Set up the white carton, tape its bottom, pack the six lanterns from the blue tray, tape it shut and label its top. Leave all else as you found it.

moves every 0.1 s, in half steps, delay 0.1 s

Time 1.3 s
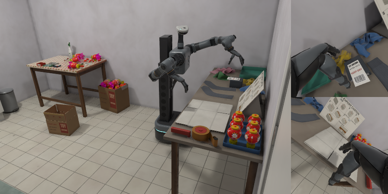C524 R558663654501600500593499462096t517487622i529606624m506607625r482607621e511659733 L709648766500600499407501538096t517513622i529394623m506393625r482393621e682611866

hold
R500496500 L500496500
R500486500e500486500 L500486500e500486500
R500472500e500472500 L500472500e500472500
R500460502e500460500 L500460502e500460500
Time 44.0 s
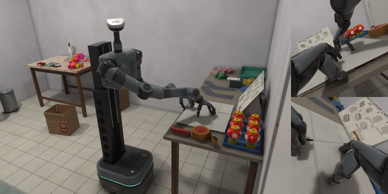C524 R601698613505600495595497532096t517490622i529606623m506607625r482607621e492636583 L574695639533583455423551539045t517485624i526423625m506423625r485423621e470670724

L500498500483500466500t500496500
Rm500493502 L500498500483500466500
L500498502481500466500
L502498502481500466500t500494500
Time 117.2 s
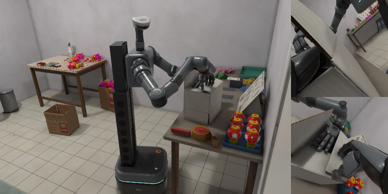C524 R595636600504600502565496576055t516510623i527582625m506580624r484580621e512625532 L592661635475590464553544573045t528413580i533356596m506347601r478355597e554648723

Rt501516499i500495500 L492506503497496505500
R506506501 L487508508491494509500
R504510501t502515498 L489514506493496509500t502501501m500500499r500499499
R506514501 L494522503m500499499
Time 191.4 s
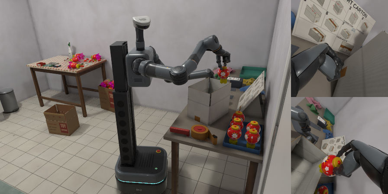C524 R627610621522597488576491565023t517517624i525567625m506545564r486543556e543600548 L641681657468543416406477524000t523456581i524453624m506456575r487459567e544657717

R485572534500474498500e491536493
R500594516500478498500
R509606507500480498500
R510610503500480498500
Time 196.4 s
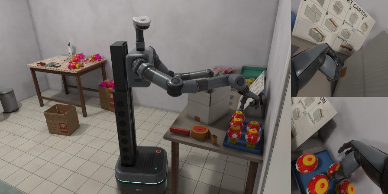C524 R654660546503600500600497502051t517500624i528592625m506543575r487540566e539616547 L641681657468543416406477524000t523456581i524453624m506456575r487459567e544658717

R517520461500508500500
R507510481
hold
hold
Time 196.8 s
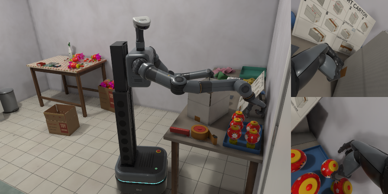C524 R657664539502600501600498497051t517500624i528592625m506543575r487540566e543615551 L641681657468543416406477524000t523456581i524453624m506456575r487459567e544658717

hold
R501528494t500502500i500496500
R501552490t500508500i499490500
R499552494t500511500i499487500
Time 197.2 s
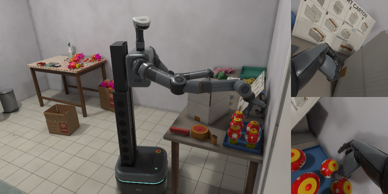C524 R657668538502600501600498497049t517501624i527589625m506543575r487540566e543617553 L641681657468543416406477524000t523456581i524453624m506456575r487459567e544658717

R499532496t500511500i499487500
R500516498t500510500i499488500
R500506500t500509500i499488500
Rt500508500i500496500
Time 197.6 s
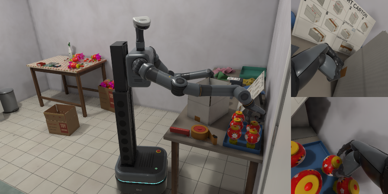C524 R657674537502600501600498497027t517515624i526573625m506543575r487540566e544619554 L641681657468543416406477524000t523456581i524453624m506456575r487459567e544658717

Rt500499500
Rt501506499i499491498m500500499r500500499
Rt502516497i499480494m500500497r500500497
Rt503525494i498474491
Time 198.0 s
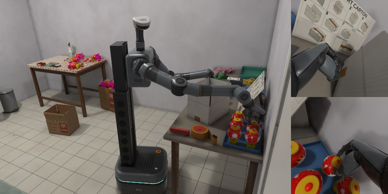C524 R657674537502600500600498497024t516516624i526570625m506544574r487540566e544619554 L641681657468543416406477524000t523456581i524453624m506456575r487459567e544658717

Rm500500497r500500497
Rt504528493i498473490m500500497r500500497
Rm500500497r500500497
R500496500m500500497r500500497
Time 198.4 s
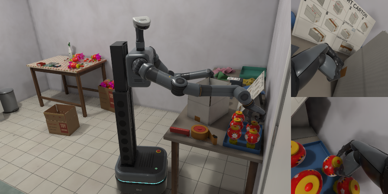C524 R657674537502600500600498497022t514518623i525568624m506544570r487540562e544619554 L641681657468543416406477524000t523456581i524453624m506456575r487459567e544658717

Rm500500497r500500497
R500494500
R500494500t507527493m500500497r500501498
R500494500
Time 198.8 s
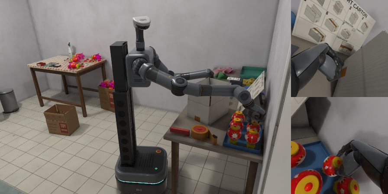C524 R657673537502600500600498497022t514518623i525568624m506544567r487540559e544618554 L641681657468543416406477524000t523456581i524453624m506456575r487459567e544658717

R500494500
Rm500501498r500501499
hold
hold
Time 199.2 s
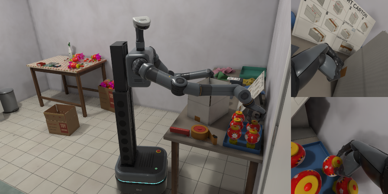C524 R657673537502600500600498497022t515518623i525568625m506544564r487542557e544618554 L641681657468543416406477524000t523456581i524453624m506456575r487459567e544658717

R498484502e497488490
R500464502
R500438498
R498418500500498500500
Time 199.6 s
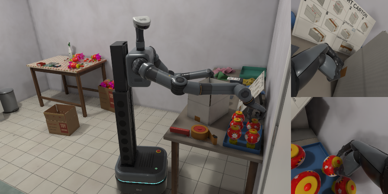C524 R657667537502600500600498497022t515518623i525568625m506545563r487542557e543615552 L641681657468543416406477524000t523456581i524453624m506456575r487459567e544657717

R498400500
R499394504500498500500
R492400513500496502500
R481410527498492502500
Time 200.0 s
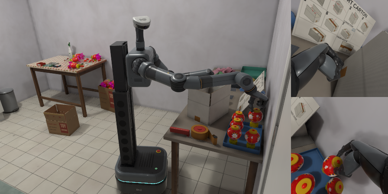C524 R656647538503600500600497498022t515518623i525568625m506545563r487542557e542607548 L641681657468543416406477524000t523456581i524453624m506456575r487459567e544657717

R466426545498490502500t507527494r500501499e471476466
R454438559498488502500e462482461
R445446572499486504500e461486465
R444448576499486504500
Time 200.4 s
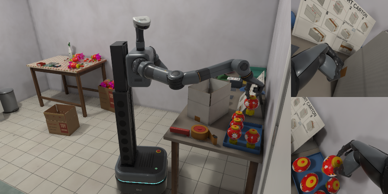C524 R648631548502600498600498506022t516518623i525568624m506545563r486543556e535603541 L641681657468543416406477524000t523456581i524453624m506456575r487459567e544658717

R444450576499486504500
R444448578501486504500
R446450576501486504500
R444448576498486502500
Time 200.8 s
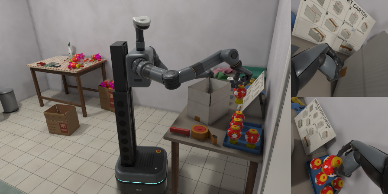C524 R636620564500600497599501516023t516517624i525568624m506545563r486543556e530600537 L641681657468543416406477524000t523456581i524453624m506456575r487459567e544658717

R444450578498486502500
R442454581499484504500
R441466583499480506500
R441480583499478506500e500488500
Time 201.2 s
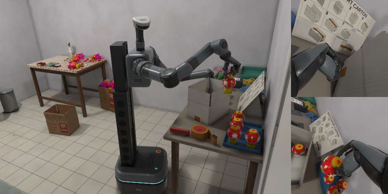C524 R624610581499600495596503527023t516517624i525568624m506545563r486543556e529597536 L641681657468543416406477524000t523456581i524453624m506456575r487459567e544658717

R439490585497476505500e502492502
R439500585497474505500e505494503
R442514581497472506500
R452528565499476506500
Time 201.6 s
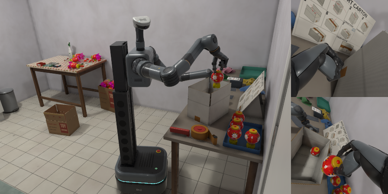C524 R611609599497600491590507544023t516517624i525568624m506545563r486543556e530596536 L641681657468543416406477524000t523456581i524453624m506456575r487459567e544658717

R469554543499480504500
R487576520499482504500
R497594505499484504500
R501604496498486502500
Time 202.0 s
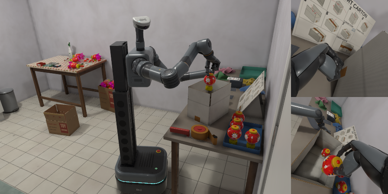C524 R605622607495599489582510557023t516517624i525568624m506545563r486543556e529602536 L641681657468543416406477524000t523456581i524453624m506456575r487459567e544658717

R503608494498486502500
R501606494498486502500
R501608492498488500500
R501604490500492500500
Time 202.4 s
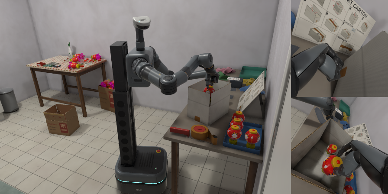C524 R606645605495599487575513565023t516517624i525568624m506545563r486543556e525611535 L641681657468543416406477524000t523456581i524453624m506456575r487459567e544658717

R500600486500494500500
R500594482e484528498
R498576486e486520498
R499556490500500500500
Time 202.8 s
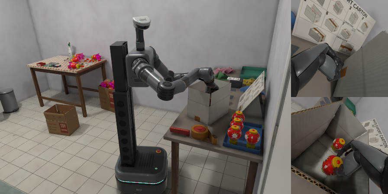C524 R606666602495599486573513567023t516517624i525568624m506545563r486543556e522618535 L641681657468543416406477524000t523456581i524453624m506456575r487459567e544658717

R497534496
R498518500
R500506500
hold
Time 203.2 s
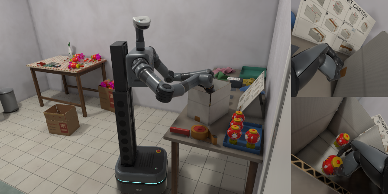C524 R606673601495599486573513567023t516517624i525568624m506545563r486543556e521620535 L641681657468543416406477524000t523456581i524453624m506456575r487459567e544658717

hold
hold
R500502500t503515497i499486496
Rt501500500i500499500
R500500500t500499500i500501500
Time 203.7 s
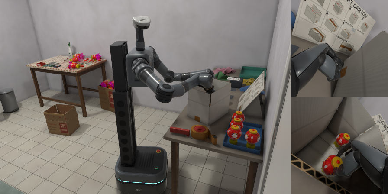C524 R606673601495599486573513567024t516516623i525569625m506545563r486543556e521620535 L641681657468543416406477524000t523456581i524453624m506456575r487459567e544658717

R500496500t500499500i500501500
R500488500t500499500i500502500
R500478502t500498500i500502500
R501458508t500493500i501510500m500499504r500498504
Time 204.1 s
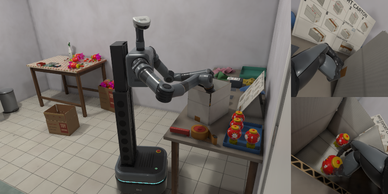C524 R606671601495599486573513567027t516514624i526571625m506545563r486543556e521619535 L641681657468543416406477524000t523456581i524453624m506456575r487459567e544658717

R502440516t500490500i501515500m500500506r500497506
R503420522t501487500i502518500m500500506r500498507
R501410524500502500500t500491500m500500506r500499506
R499402520500502498500m500500505r500500504
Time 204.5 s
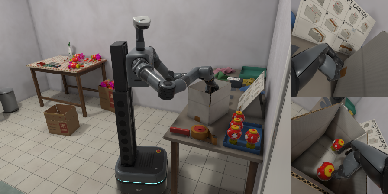C524 R606655605495599486573513567049t517501624i528590625m506544570r487540564e525614535 L641681657468543416406477524000t523456581i524453624m506456575r487459567e544658717

R495402511500502498500t500499500m500500504r500500503
R503412495500504498500
R516428484499504496500
R538454465501506494500m500500501
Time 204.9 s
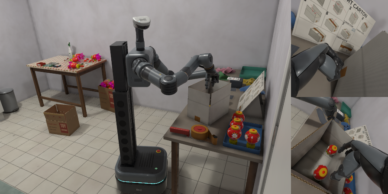C524 R607636605497599486575511565051t517500624i528592625m506544574r487540566e527607536 L641681657468543416406477524000t523456581i524453624m506456575r487459567e544658717

R557474448501508492500
R570490438501510492500e506492503
R574500435501510490500
R568516438501508490500
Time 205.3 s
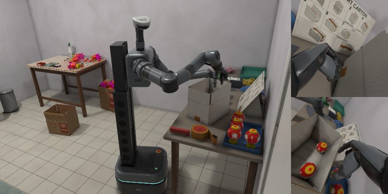C524 R621633593502599487580506560051t517500624i528592625m506544575r487540566e529606536 L641681657468543416406477524000t523456581i524453624m506456575r487459567e544658717

R565532443499508492500
R558552450499508492500
R552570454499506492500
R548580455499504494500
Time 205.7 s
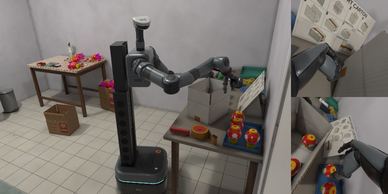C524 R634643582507599487583502556051t517500624i528592625m506544575r487540566e531610539 L641681657468543416406477524000t523456581i524453624m506456575r487459567e544658717

R547580457501504494500
R545578462501506494500
R540572464499506494500
R529554474
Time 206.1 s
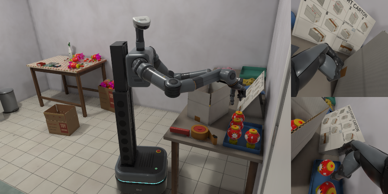C524 R644659573509599487585499553051t517500624i528592625m506544575r487540566e534617543 L641681657468543416406477524000t523456581i524453624m506456575r487459567e544658717

R520536483499502496500
R509516493
hold
hold
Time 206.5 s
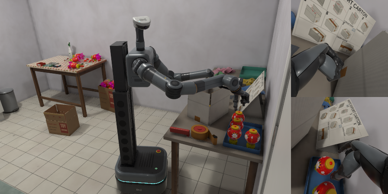C524 R647663570511599487585498552051t517500624i528592625m506544575r487540566e535619544 L641681657468543416406477524000t523456581i524453624m506456575r487459567e544658717

R498528502t500502500i500497500
R496554503t500508500i499491500e496514503
R496554503t500511500i499488500
R500532500t500511500i499488500
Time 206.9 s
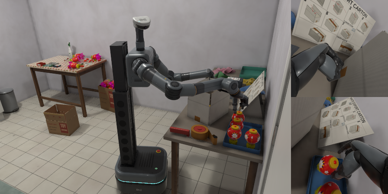C524 R647672571511599487585498552040t517507624i527583625m506544575r487540566e534621545 L641681657468543416406477524000t523456581i524453624m506456575r487459567e544658717

R500516500t500510500i499488500
R500506500t500509500i499488500
Rt500508500i499493500
Rt500508500i500498500
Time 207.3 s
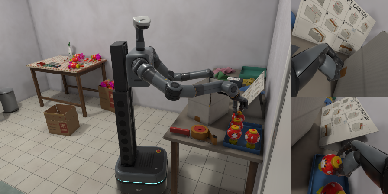C524 R647674571511599487585497552024t517517624i526571625m506544575r487540566e534622545 L641681657468543416406477524000t523456581i524453624m506456575r487459567e544658717

Rt501505499i499491498m500500499r500500499
Rt502514497i499480494m500500497r500500497
Rt503523494i498471490
Ri498475491m500500497r500500497
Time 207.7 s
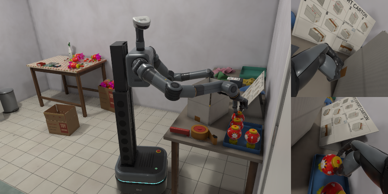C524 R647674571511599487585498552023t516517623i525568625m506544572r487540564e534622545 L641681657468543416406477524000t523456581i524453624m506456575r487459567e544658717

Rt504528493i498473490m500500497r500500497
Rm500500497r500500497
R500496500t506528493m500500497r500500497
hold
